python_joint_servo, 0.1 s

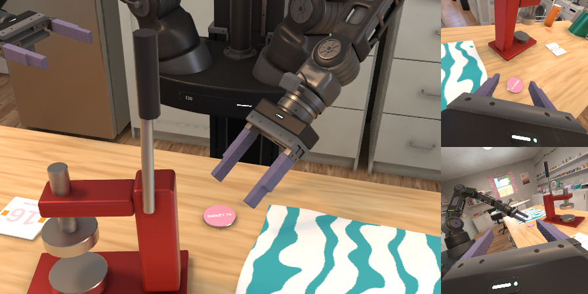R joints -73 -50 -94 114 18 69 78, 417 -240 194, 25 97 -7, 96 -25 -8, 110. L joints 52 24 49 124 39 5 85, 577 135 61, 61 -49 -63, -62 -78 0, 76. Torso joints 550. Camera 1233 286 567, -81 -22 -54, -26 97 0
right.servo_j([-1.273, -0.871, -1.634, 1.985, 0.309, 1.213, 1.360])
right.gripper.move(0.110)
left.servo_j([0.913, 0.410, 0.858, 2.171, 0.682, 0.094, 1.488])
left.gripper.move(0.076)
torso.move(0.550)

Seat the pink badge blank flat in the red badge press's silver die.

right.servo_j([-1.273, -0.872, -1.634, 1.984, 0.309, 1.214, 1.360])
left.servo_j([0.865, 0.475, 0.835, 2.169, 0.671, 0.024, 1.479])
